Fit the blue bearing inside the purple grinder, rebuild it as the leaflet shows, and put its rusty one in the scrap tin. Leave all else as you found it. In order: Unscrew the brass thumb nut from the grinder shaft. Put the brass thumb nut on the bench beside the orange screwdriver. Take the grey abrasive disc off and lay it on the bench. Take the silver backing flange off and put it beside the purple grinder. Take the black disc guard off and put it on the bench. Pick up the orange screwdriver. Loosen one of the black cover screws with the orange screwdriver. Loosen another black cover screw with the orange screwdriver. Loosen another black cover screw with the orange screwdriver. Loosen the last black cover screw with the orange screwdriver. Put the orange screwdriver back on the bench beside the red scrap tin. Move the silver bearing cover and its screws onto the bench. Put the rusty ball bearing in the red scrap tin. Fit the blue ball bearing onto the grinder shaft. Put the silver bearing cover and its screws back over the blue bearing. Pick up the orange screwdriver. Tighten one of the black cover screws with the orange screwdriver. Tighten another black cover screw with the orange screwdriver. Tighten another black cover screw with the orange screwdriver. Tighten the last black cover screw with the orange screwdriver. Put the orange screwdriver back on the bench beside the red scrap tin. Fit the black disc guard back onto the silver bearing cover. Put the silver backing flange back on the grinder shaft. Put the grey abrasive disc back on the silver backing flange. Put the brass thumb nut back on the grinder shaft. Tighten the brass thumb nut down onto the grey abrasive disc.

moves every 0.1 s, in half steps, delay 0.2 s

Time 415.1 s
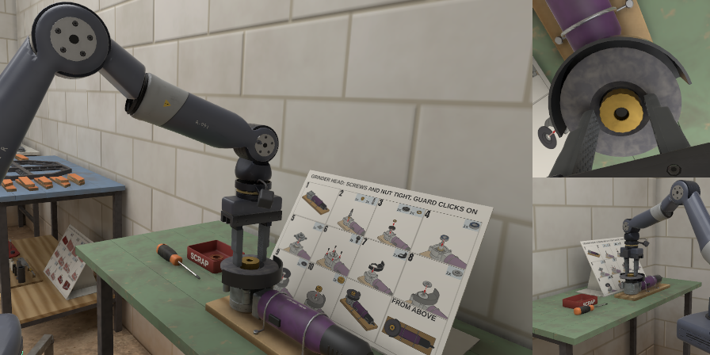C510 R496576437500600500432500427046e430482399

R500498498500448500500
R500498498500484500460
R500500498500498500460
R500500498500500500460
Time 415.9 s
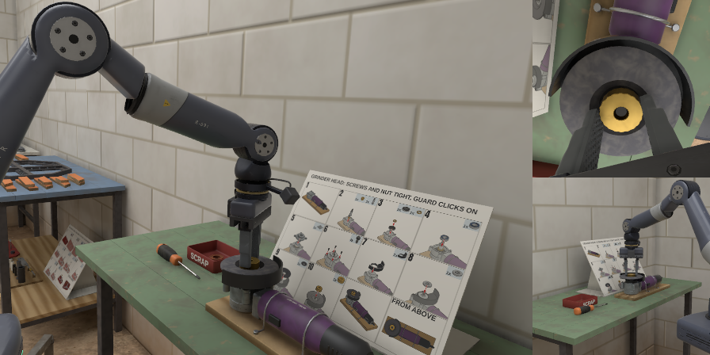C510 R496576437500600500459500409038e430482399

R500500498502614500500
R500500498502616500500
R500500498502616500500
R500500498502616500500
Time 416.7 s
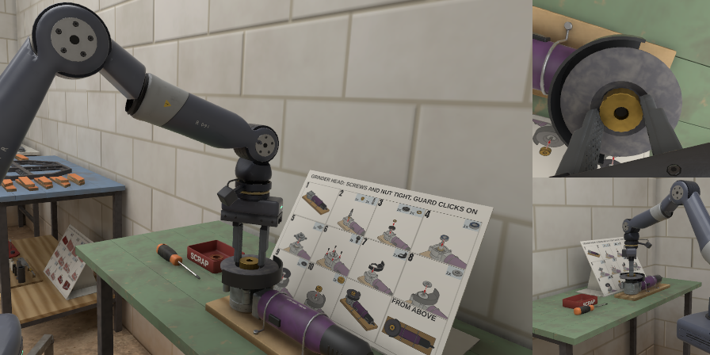C510 R496576437500600500410500544038e430483399

R500500498500618500500
R498500498500614500500
R498500498502614500500
R500500498502614500500
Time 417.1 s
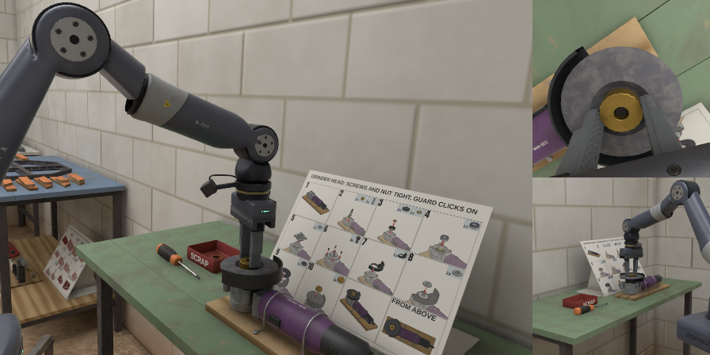C510 R496576437500600500476500597038e430482399

R500500498502616500500
R500500498502616500500
R500500498502616500500
R500500498502616500500
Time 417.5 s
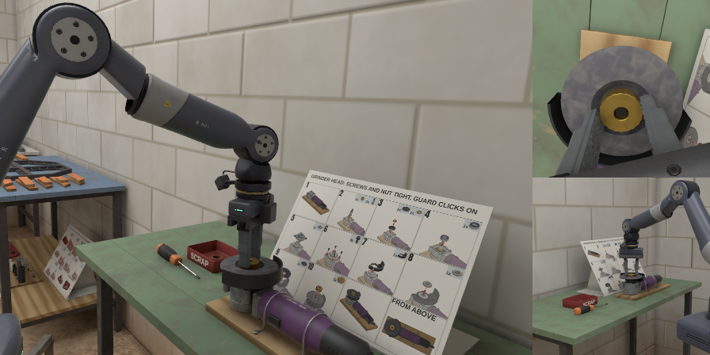C510 R496577437500600499558501581038e430483400

R500500498502616498500
R500500498502616498500
R500500498502616498500
R500500498502614498500
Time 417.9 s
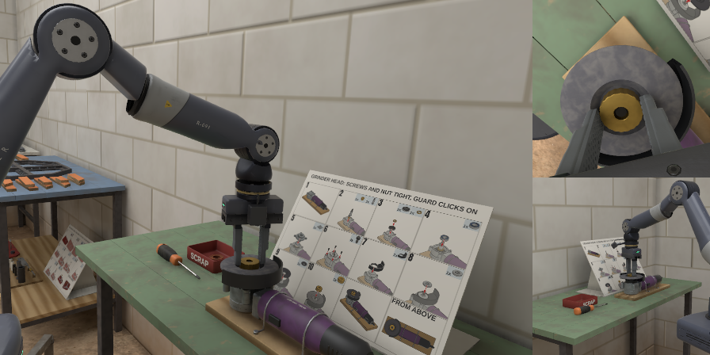C510 R496577437499600500600501497038e430483400

R500500498502614498500
R500500498500598498500
R500500498500554498500
hold
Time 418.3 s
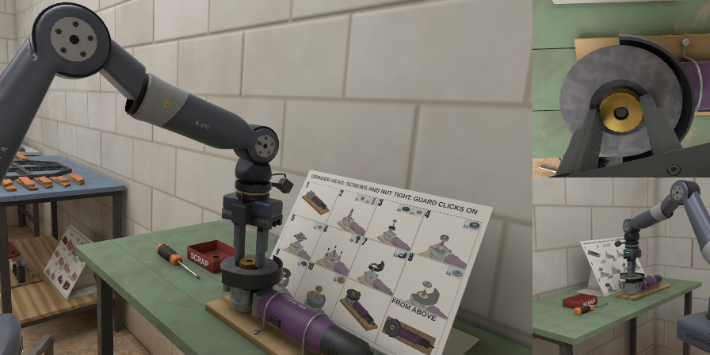C510 R496577437500600500571501430038e430482399

R500500498500502498500
hold
hold
R500498498498500500510
R500498498498500500508
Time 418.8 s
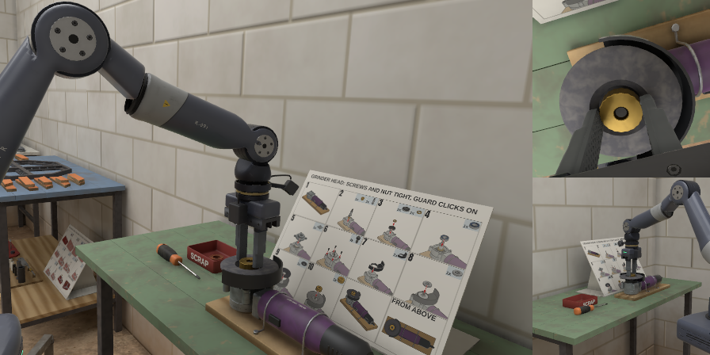C510 R496577437500600501569500428038e430482399

hold
hold
R498500498500484500500
R498500498500440500500
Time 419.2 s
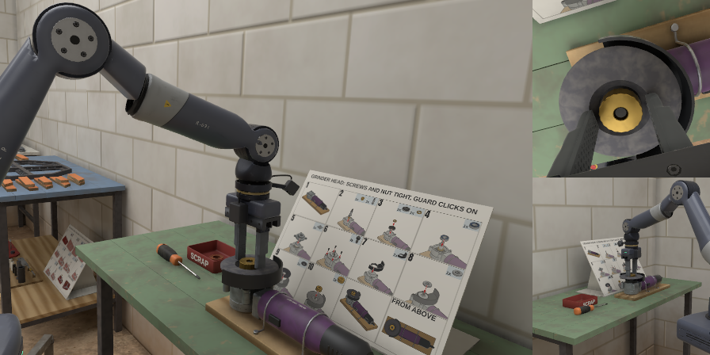C510 R496577437500600500570500429047e430483399

R500498498500404500500
R500498498500392500500
R500498498500392500500
R498498498500390500500
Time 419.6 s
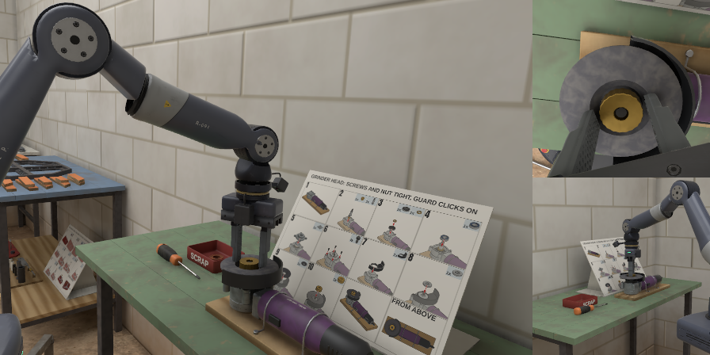C510 R496577437500600500600500490046e430483399

R498498498500390500500
R500500498500390500500
R500500498500392498500
R500498498500392498500
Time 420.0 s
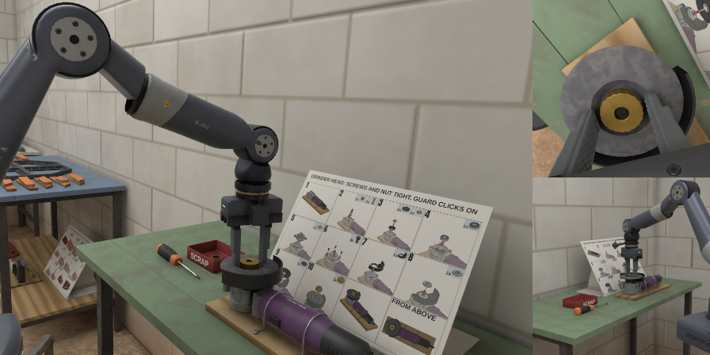C510 R496577437500600500580500560046e430482399

R498496498498390500500
R500498498498390500500
R500500498500388500500
R500500498500390500500
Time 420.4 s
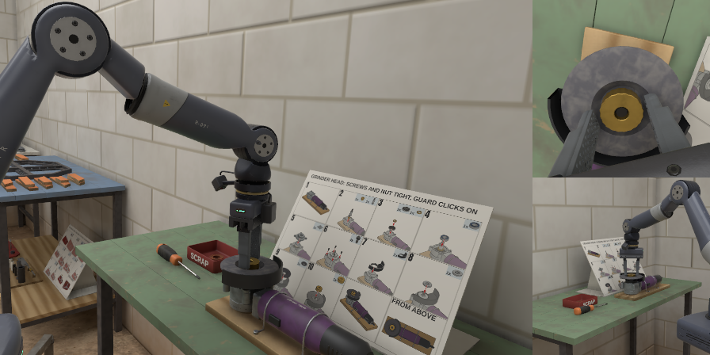C510 R496577437500600500501500600046e430482399

R498498498498390500500
R498498498498388500500
R500498498500388500500
R500498498500390500500
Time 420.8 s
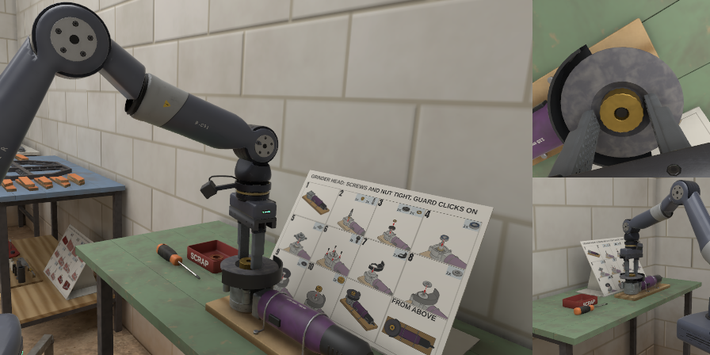C510 R496577437500600500434500575046e430482399

R498498498498392500500
R498498498498390498500
R500500498500390500500
R500500498500392500500
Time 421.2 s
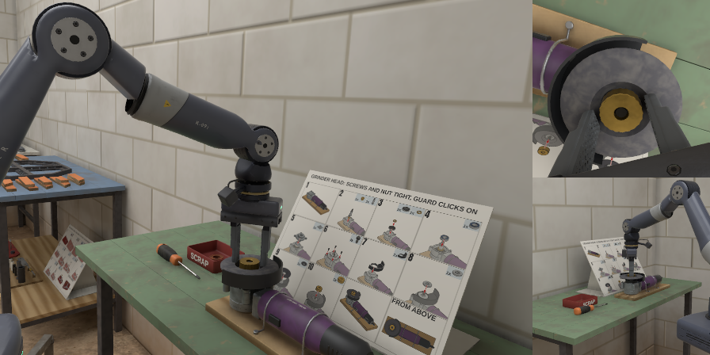C510 R496577437500600500400500491046e430482399

R500498498500390500500
R498498498500390500500
R500498498500390500500
R500498498498390498500
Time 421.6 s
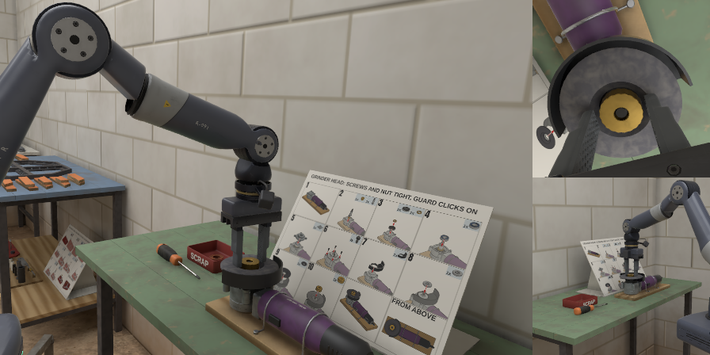C510 R496577437500600500440500420046e430482399

R498498498500408498500
R498500498500450500500
R499498496500486500460
R500498498500498500460
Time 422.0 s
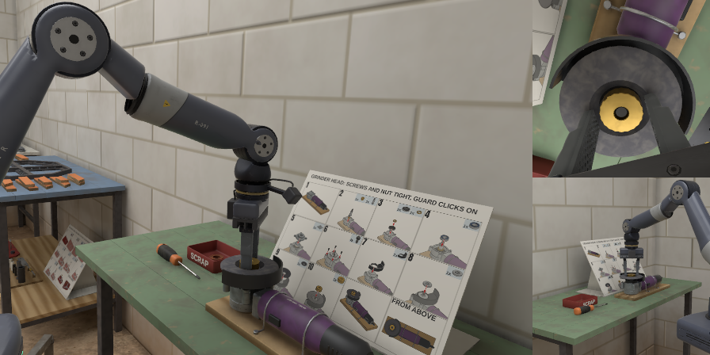C510 R496577437500600500488500401046e430482399

R500498498500500500460
R500498498500502500490
R500498498500502500490
R500498498500500500490
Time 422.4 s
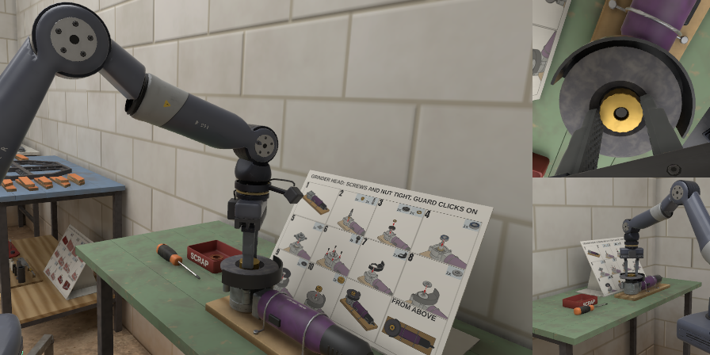C510 R496577437500600500489500401038e430482399

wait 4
R500500498500540500500
R500500498500580500500
R500500498502594500500
R500500498502596500500
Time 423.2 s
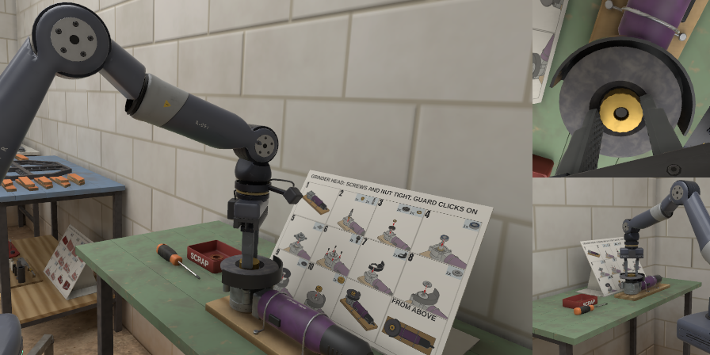C510 R496577437500600500469500405038e430483399

R500500498502596500500
R500500498502596500500
R500500498502594500500
R500498498502594498500
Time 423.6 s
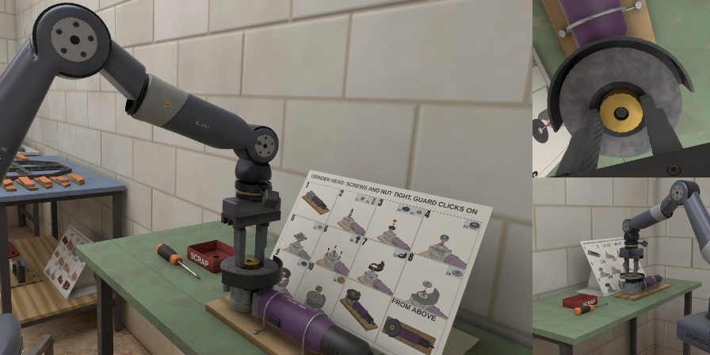C510 R496577437500600500414500449038e430483399

R500498498500596498500
R500498498500598500500
R500498498502596498500
R500498498502594498500
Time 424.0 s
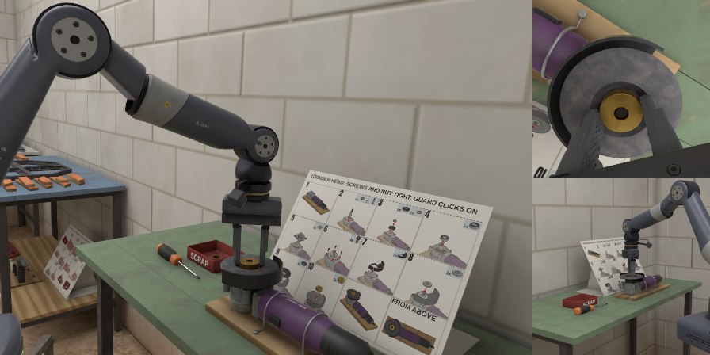C510 R496577437499600500402500519038e430483400

R500498498502596500500
R500498498500596500500
R500498498500596500500
R500498498502594500500
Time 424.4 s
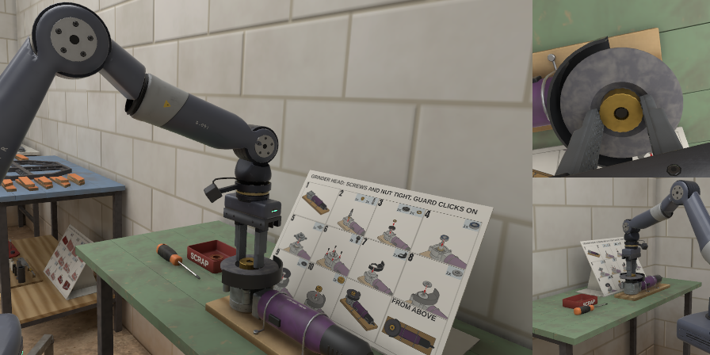C510 R496577437500600500439500579038e430483399

R500498498502594500500
R500498498502594500500
R500498498502598500500
R498498498502594500500
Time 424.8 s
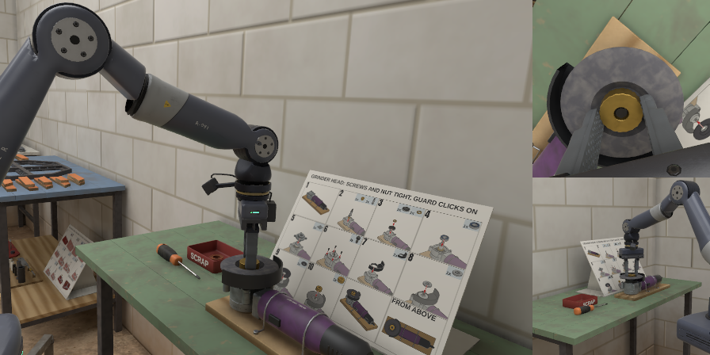C510 R496577437500600500513500599039e430483399

R498498498500570500500
R498498498500544500490
R500498498500534500490
R500498498500494500490
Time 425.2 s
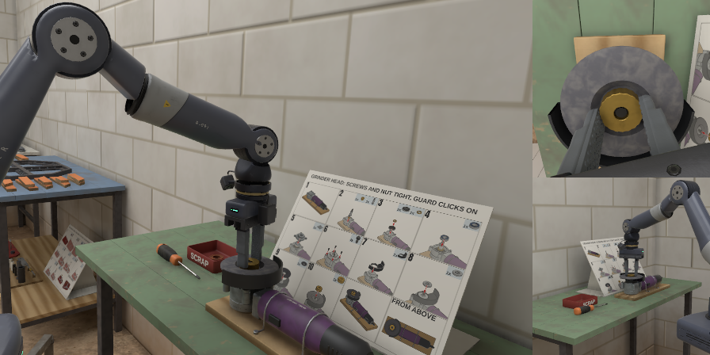C510 R496577437500600500559500581036e430482399

hold
hold
hold
hold
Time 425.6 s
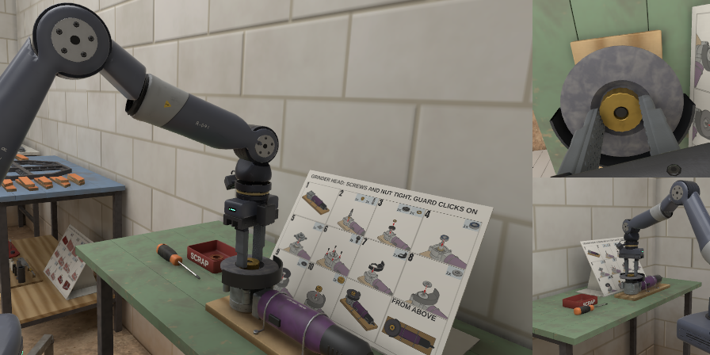C510 R496577437500600500561500579036e430483399

R498498498500500500500
R498498498500504500500
hold
R498498498500504500500
hold
hold
R498498498500502500514
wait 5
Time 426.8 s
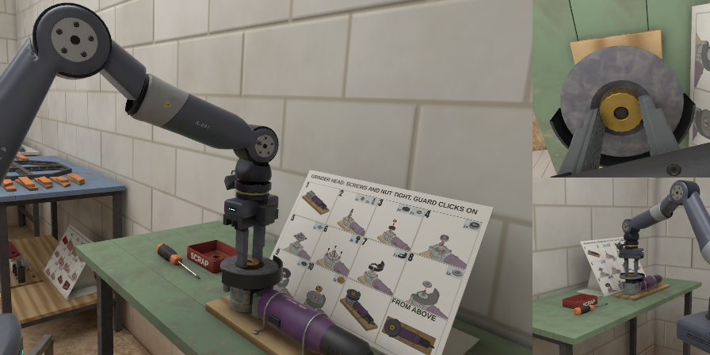C510 R496577437500600500562500579036e430483400

hold
hold
R500490498
R500472498
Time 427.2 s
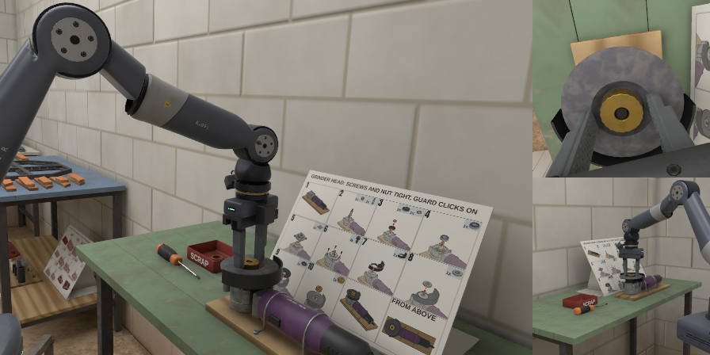C510 R496577437500600499562501578050e430483400

R497450497502500500511
R495430495
R490422494500500500522
R483424489
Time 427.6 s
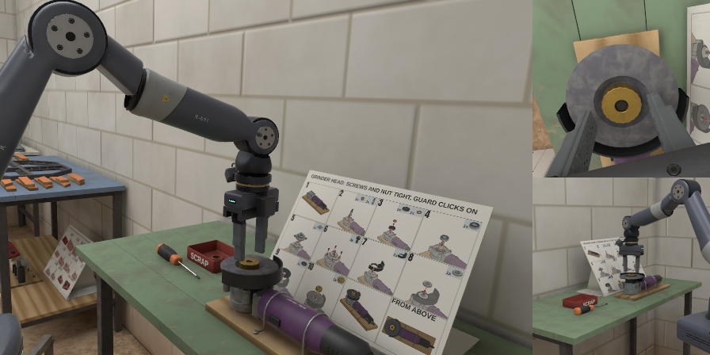C510 R496569437500600500562500578059e427480398

R477434487500500500523
R471446482
R469456480500500500514
R469458480
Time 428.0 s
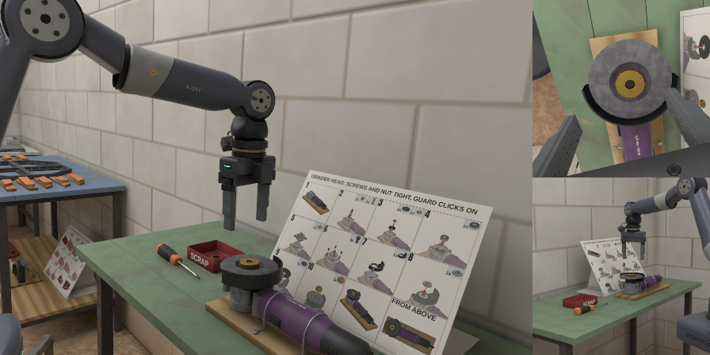C510 R492554435500600500562500578090e420475394

R474462483
R481468488
R488476492
hold
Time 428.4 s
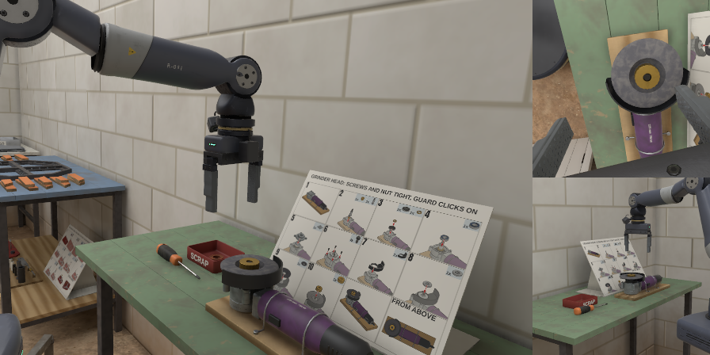C510 R486546431500600500562500578100e414472390

hold
R498500498
hold
hold
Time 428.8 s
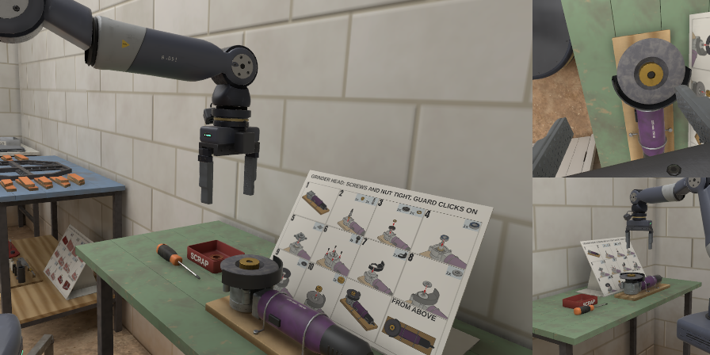C510 R485544431500600500562500578100e413472390

hold
hold
hold
hold
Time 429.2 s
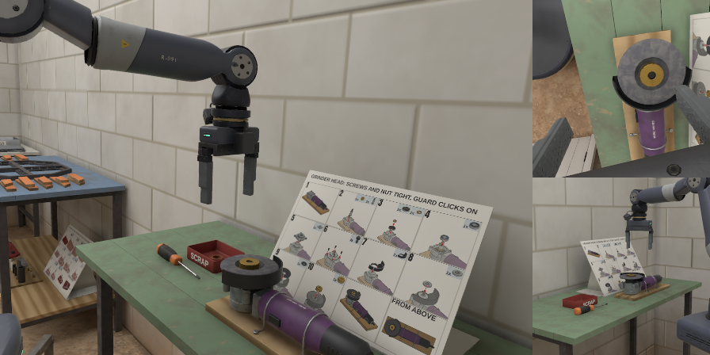C510 R485544431500600500562500578100e413472390

hold
hold
hold
hold
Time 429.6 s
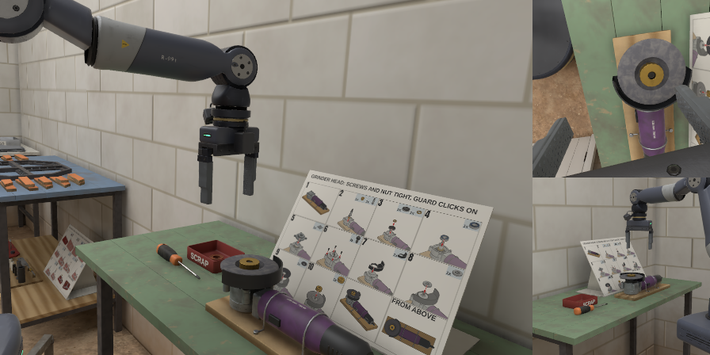C510 R485544431500600500562500578100e413472390

done
